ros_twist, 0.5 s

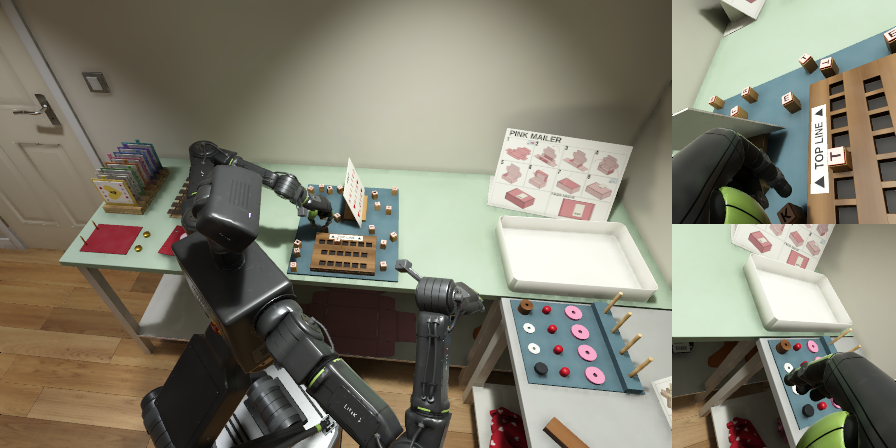R 359 -374 292, 0 0 -100, 100 0 0, 96, tips 15 -12 123, 21 106 124, 4 106 125, -13 107 122, -28 104 102. L 421 209 89, 0 1 -100, -95 31 0, 15, tips 15 -25 124, 15 -68 126, 6 -44 74, -10 -40 66, -22 -40 59. Base. Camera -138 -607 1107, 42 55 -72, 78 -62 -2

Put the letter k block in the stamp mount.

right_twist: {linear: {x: 0.002, y: -0.001, z: -0.001}, angular: {x: 0.00, y: 0.00, z: 0.00}}
right_gripper: {position: 0.096}
right_thumb: {thumb_x: 0.000, thumb_y: 0.000, thumb_z: 0.000}
right_index: {index_x: 0.000, index_y: 0.000, index_z: 0.000}
right_middle: {middle_x: 0.000, middle_y: 0.000, middle_z: 0.000}
right_ring: {ring_x: 0.000, ring_y: 0.000, ring_z: 0.000}
right_little: {little_x: 0.000, little_y: 0.000, little_z: 0.000}
left_twist: {linear: {x: 0.040, y: 0.035, z: -0.031}, angular: {x: -0.01, y: -0.01, z: 0.28}}
left_gripper: {position: 0.015}
left_thumb: {thumb_x: 0.000, thumb_y: 0.000, thumb_z: 0.000}
left_index: {index_x: 0.000, index_y: 0.000, index_z: 0.000}
left_middle: {middle_x: 0.000, middle_y: 0.000, middle_z: 0.000}
left_ring: {ring_x: 0.000, ring_y: 0.000, ring_z: 0.000}
left_little: {little_x: 0.000, little_y: 0.000, little_z: 0.000}
cmd_vel: {linear: {x: 0.000, y: 0.000}, angular: {z: 0.000}}
